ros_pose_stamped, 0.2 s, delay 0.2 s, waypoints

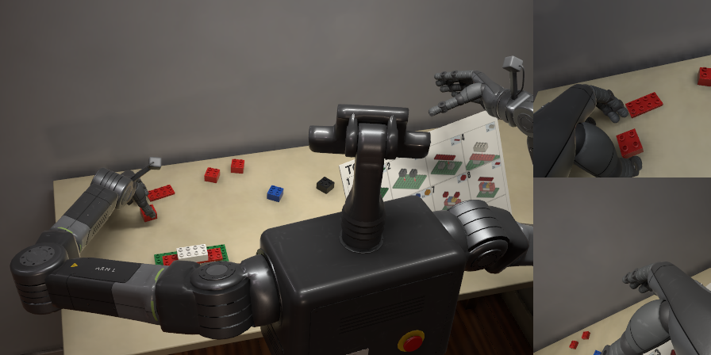R 370 -335 383, 51 74 -43, 82 -57 -1, 96, tips 15 -12 123, 21 106 124, 4 106 125, -13 107 122, -28 104 102. L 592 237 43, 4 -42 -91, -100 -10 0, 55, tips 15 -12 124, 24 -82 125, 7 -82 125, -10 -41 66, -22 -39 60. Base. Camera -701 433 1297, 69 -26 -67, -33 -94 3
right_pose: {position: {x: 0.3704, y: -0.3353, z: 0.3834}, orientation: {x: -0.751, y: -0.391, z: -0.471, w: 0.249}}
right_gripper: {position: 0.0960}
right_thumb: {thumb_x: 0.0149, thumb_y: -0.0120, thumb_z: 0.1231}
right_index: {index_x: 0.0211, index_y: 0.1056, index_z: 0.1242}
right_middle: {middle_x: 0.0039, middle_y: 0.1063, middle_z: 0.1253}
right_ring: {ring_x: -0.0125, ring_y: 0.1067, ring_z: 0.1216}
right_little: {little_x: -0.0282, little_y: 0.1044, little_z: 0.1022}
left_pose: {position: {x: 0.5917, y: 0.2366, z: 0.0429}, orientation: {x: 0.723, y: -0.656, z: 0.159, w: 0.146}}
left_gripper: {position: 0.0549}
left_thumb: {thumb_x: 0.0152, thumb_y: -0.0119, thumb_z: 0.1242}
left_index: {index_x: 0.0237, index_y: -0.0815, index_z: 0.1250}
left_middle: {middle_x: 0.0065, middle_y: -0.0819, middle_z: 0.1250}
left_ring: {ring_x: -0.0099, ring_y: -0.0406, ring_z: 0.0664}
left_little: {little_x: -0.0215, little_y: -0.0389, little_z: 0.0596}
base: {forward: 0.0000, left: 0.0000, turn_left: 0.000}

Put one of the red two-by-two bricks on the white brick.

right_pose: {position: {x: 0.3699, y: -0.3351, z: 0.3835}, orientation: {x: -0.751, y: -0.390, z: -0.471, w: 0.248}}
left_pose: {position: {x: 0.5919, y: 0.2363, z: 0.0191}, orientation: {x: 0.722, y: -0.657, z: 0.160, w: 0.148}}
left_gripper: {position: 0.0413}
left_thumb: {thumb_x: 0.0153, thumb_y: -0.0187, thumb_z: 0.1242}
left_index: {index_x: 0.0237, index_y: -0.0743, index_z: 0.1249}
left_middle: {middle_x: 0.0065, middle_y: -0.0739, middle_z: 0.1250}
left_ring: {ring_x: -0.0099, ring_y: -0.0408, ring_z: 0.0656}
left_little: {little_x: -0.0217, little_y: -0.0389, little_z: 0.0593}
base: {forward: -0.0002, left: 0.0002, turn_left: 0.000}
